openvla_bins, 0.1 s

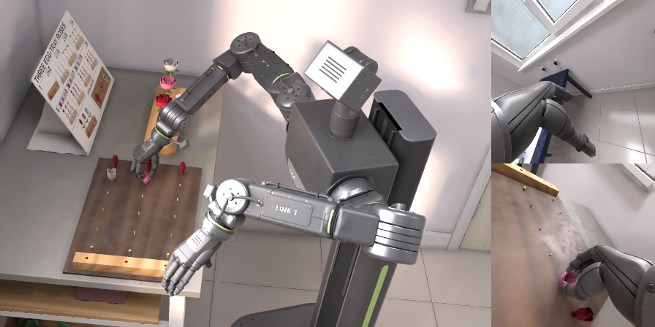R -294 32 2014, -9 76 65, -86 27 -44, 19, tips 13 23 104, 20 55 105, 5 54 105, -9 33 54, -18 33 49. L -115 219 1345, -10 75 65, 80 -33 50, 81, tips 13 10 103, 18 -89 104, 3 -90 105, -11 -90 102, -24 -88 86. Base. Camera 1402, 10 -75 -65

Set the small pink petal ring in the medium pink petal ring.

129 120 123 128 129 129 12 127 129 128 128 127 128 128 127 128 128 128 128 128 128 128 128 128 128 128 128 128 255 128 128 128 128 128 128 128 128 128 128 128 128 128 128 128 128 128 128
